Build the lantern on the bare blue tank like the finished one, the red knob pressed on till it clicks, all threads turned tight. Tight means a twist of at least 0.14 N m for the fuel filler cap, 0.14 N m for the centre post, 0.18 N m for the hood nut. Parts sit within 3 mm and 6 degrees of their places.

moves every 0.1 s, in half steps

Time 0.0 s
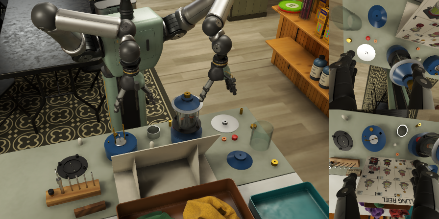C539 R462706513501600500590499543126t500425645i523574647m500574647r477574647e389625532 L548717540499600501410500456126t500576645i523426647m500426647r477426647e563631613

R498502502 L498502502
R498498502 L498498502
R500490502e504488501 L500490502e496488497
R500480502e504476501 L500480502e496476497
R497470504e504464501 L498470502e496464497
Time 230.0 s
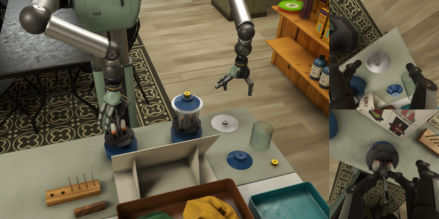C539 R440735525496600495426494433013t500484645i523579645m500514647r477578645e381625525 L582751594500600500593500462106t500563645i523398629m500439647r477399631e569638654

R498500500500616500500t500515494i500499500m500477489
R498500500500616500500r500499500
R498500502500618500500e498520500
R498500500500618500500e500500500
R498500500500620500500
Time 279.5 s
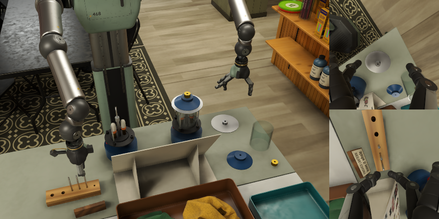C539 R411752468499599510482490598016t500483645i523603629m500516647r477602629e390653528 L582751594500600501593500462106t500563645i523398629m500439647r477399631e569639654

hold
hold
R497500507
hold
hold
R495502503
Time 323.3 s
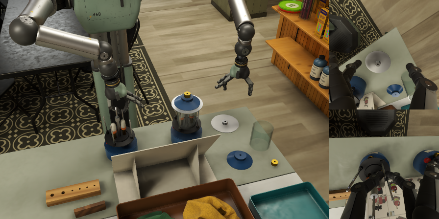C539 R443737540513599504594487531002t500490645i523597635m500510647r477591637e370634524 L582751594500600501593500462106t500563645i523398629m500439647r477399631e569639654

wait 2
Rt500503499m500494498
Rt500501499m500498499
Rt500499500m500501500
hold
Rt500499500m500501500
Rt500499500m500501500
Rt500496500m500503500
Rt500493499i500502498m500506499r500504498
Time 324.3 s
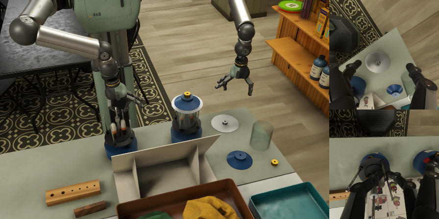C539 R443737540512599504594487531005t500489646i523597635m500512648r477591637e370634524 L582751594500600501592500462106t500563645i523398629m500439647r477399631e569639654

Ri500504497m500504499r500507495
Rt500496499i500505496r500508494
Ri500504497r500507495
Ri500504496r500505496
Ri500503497
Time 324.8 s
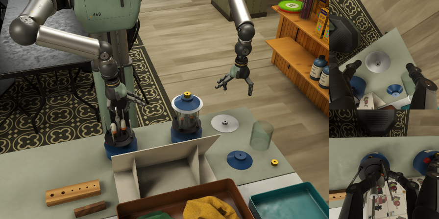C539 R443737540512599504594487531016t500483645i523600632m500516647r477602630e370634524 L582751594500600501593500462106t500563645i523398629m500439647r477399631e569639654

Rr500501499
hold
hold
Rr500502498
Ri500504496
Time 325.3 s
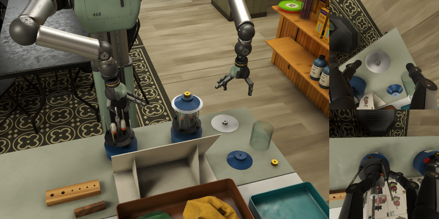C539 R443737540512599504594487531016t500483645i523599632m500516647r477601631e370634524 L582751594500600501593500462106t500563645i523398629m500439647r477399631e569639654

hold
hold
R498498502t500498500m500502500
R498488502
R496476501
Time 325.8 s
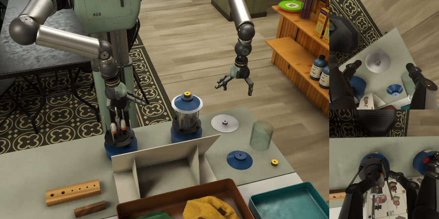C539 R443736540513599504594487531018t500482645i523599632m500517647r477601631e370633524 L582751594500600501593500462106t500563645i523398629m500439647r477399631e569639654

R494456499500502500500
R488440498500504500500
R471444492500510500500
R452460483500520500500e450468507
R438482464500534502500e437478508
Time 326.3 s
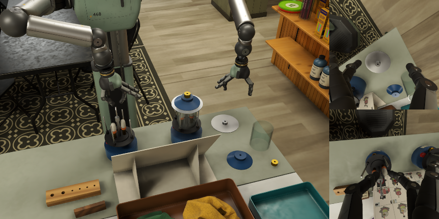C539 R439724538513599503596487526019t500481645i523599632m500518647r477601631e361626525 L582751594500600500592500462106t500563645i523398629m500439647r477399631e569639654

R433502446500546502500e437494508
R456520430502554502500e460508505
R487528420502554502500
R512532427500544502500
R528526440500534502500
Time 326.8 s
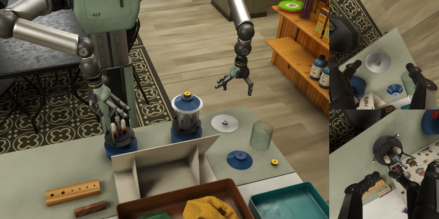C539 R430727519511599498597488479019t500481645i523599632m500518647r477601631e355628526 L582750594500600501592500462106t500563645i523398629m500439647r477399631e569640654

R526522460500522502500
R517516477498514500500
R508508489498506500500
R503504496
hold
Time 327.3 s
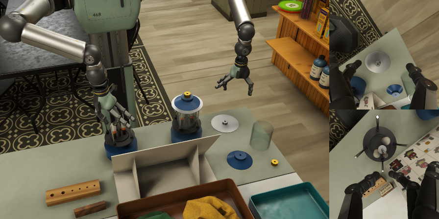C539 R435730512510599497594489467019t500481645i523599632m500518647r477601631e361631525 L582750594500600500593500462106t500563645i523398629m500439647r477399631e569640655

hold
hold
R498502502
hold
R496502501500502500500
hold
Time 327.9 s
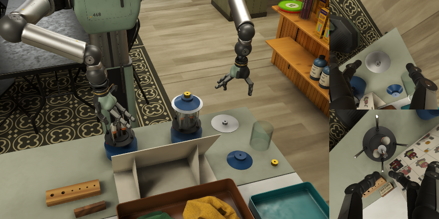C539 R435731512510599497594490467019t500481645i523599632m500518647r477601631e361631525 L582751594500600501592500462106t500563645i523398629m500439647r477399631e569640655

hold
R497508504 Le502488490
R497516506500498498500
R497526504
R496532501
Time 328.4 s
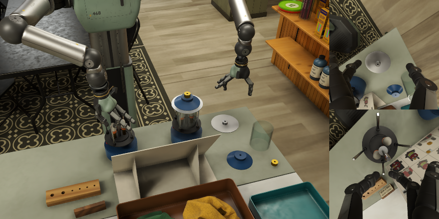C539 R435735513510599497594489468019t500481645i523599632m500518647r477601631e361633524 L582751594500600501593500462106t500563645i523398629m500439647r477399631e569638654

R498524502
R498514502
R498506502
hold
Rt500501500i500503497m500498500r500502498
Rt500504500m500495500
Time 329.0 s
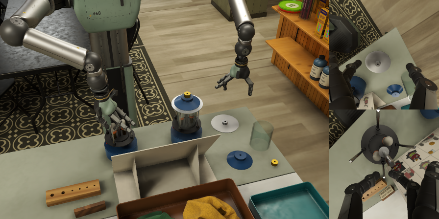C539 R435737513511599497594489468019t500481645i523599632m500518647r477601631e361635524 L582751594500600500593500462106t500563645i523398629m500439647r477399631e569638654

hold
Rt500504500m500495500
Rt500504500m500495500
Rt500504500m500495500
Rt500504500m500495500
